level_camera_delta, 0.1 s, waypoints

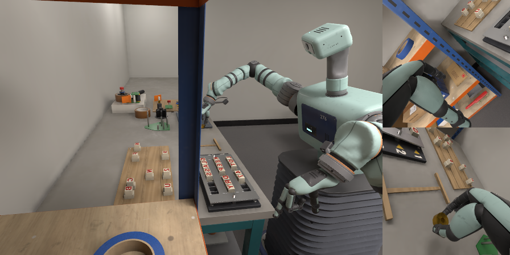R 66 404 1044, 0 100 0, -76 0 -65, 10, tips 14 23 104, 13 56 105, 5 36 54. L 240 349 374, 0 100 0, 99 0 16, 59, tips 12 10 103, 13 -85 105, 6 -37 62. Base. Camera 470, 1 37 93, 100 -2 0

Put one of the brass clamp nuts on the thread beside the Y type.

R504493471500504500490t500509498i501489497m500500499 L500500500500500500499t500500500i500497498m500500500 B500500501
